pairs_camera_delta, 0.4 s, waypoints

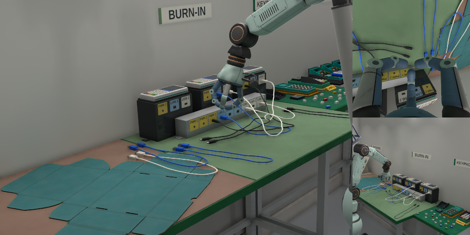R 156 -30 1600, -26 95 16, -92 -19 -35, 16, tips 0 -16 133, 14 8 132, -14 8 133. Base. Camera 1338, -6 -96 -27

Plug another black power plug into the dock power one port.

position x=-47 y=+58 z=+65 index index_x=+0 index_y=+0 index_z=+0 middle middle_x=+0 middle_y=+0 middle_z=+0 | base forward=+0 left=+0 turn_left=+0.0
